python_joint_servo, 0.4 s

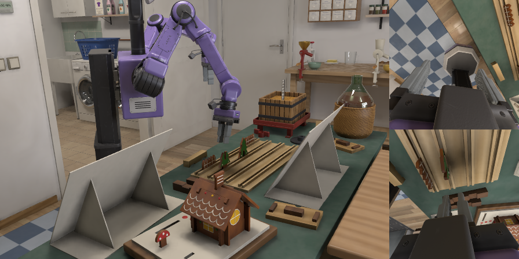R joints 154 -17 -10 131 23 -43 -43, 357 -332 154, -21 -18 -96, 65 -76 0, 17. L joints 154 46 41 122 -28 -87 77, 423 165 310, 0 -1 -100, -1 -100 1, 94. Torso joints 703. Camera -14 -1664 625, 18 94 -29, 98 -20 -4
right.servo_j([2.686, -0.300, -0.167, 2.281, 0.400, -0.743, -0.742])
right.gripper.move(0.017)
left.servo_j([2.688, 0.807, 0.711, 2.130, -0.481, -1.526, 1.345])
left.gripper.move(0.094)
torso.move(0.703)

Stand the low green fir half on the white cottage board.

right.servo_j([2.577, -0.285, -0.076, 2.203, 0.353, -0.675, -0.634])
left.servo_j([2.687, 0.807, 0.712, 2.133, -0.482, -1.523, 1.346])
